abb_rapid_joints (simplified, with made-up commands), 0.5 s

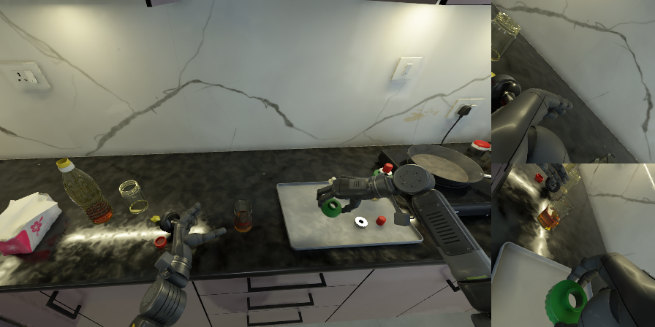R joints 21 45 -7 96 82 -77 -58, 466 -298 110, 22 9 -97, 37 91 17, 52, tips 15 14 124, 25 82 125, 6 81 125, -10 40 58, -21 41 53. L joints -12 15 -24 119 -40 -25 134, 435 84 118, 67 -73 -12, -74 -67 0, 96, tips 15 12 123, 21 -106 124, 4 -106 125, -12 -107 122, -28 -105 102. Torso joints 382. Base. Head -3 40. Camera 75 -6 624, 77 -4 -64, -5 -100 0
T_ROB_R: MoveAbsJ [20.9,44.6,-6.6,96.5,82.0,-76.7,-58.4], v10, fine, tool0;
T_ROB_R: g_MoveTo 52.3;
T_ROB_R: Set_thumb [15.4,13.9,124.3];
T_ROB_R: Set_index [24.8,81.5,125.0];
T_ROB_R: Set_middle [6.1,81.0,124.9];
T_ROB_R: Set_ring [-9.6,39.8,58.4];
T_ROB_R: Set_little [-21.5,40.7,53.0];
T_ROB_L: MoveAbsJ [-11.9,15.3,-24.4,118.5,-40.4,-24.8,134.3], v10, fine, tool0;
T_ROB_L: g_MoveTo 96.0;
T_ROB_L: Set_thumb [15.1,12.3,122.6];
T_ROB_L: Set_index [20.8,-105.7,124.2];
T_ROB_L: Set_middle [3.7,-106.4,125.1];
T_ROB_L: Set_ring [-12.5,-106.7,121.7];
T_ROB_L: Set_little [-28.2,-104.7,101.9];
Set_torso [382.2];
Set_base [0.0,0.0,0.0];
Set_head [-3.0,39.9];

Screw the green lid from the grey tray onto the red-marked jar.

T_ROB_R: MoveAbsJ [27.9,37.1,-10.3,98.5,92.8,-80.7,-83.8], v300, fine, tool0;
T_ROB_R: g_MoveTo 37.6;
T_ROB_R: Set_thumb [18.8,55.1,111.7];
T_ROB_R: Set_index [22.2,59.2,120.9];
T_ROB_R: Set_middle [5.9,58.4,118.0];
T_ROB_R: Set_ring [-10.5,41.5,56.7];
T_ROB_R: Set_little [-21.6,42.1,51.2];
T_ROB_L: MoveAbsJ [-10.5,12.5,-25.7,108.7,-42.0,-14.1,134.2], v150, fine, tool0;
T_ROB_L: Set_thumb [15.3,13.1,123.4];
T_ROB_L: Set_index [20.6,-105.6,123.7];
T_ROB_L: Set_middle [3.8,-106.3,125.4];
T_ROB_L: Set_ring [-12.3,-106.0,122.0];
T_ROB_L: Set_little [-28.3,-104.7,101.9];
Set_head [-2.9,39.8];
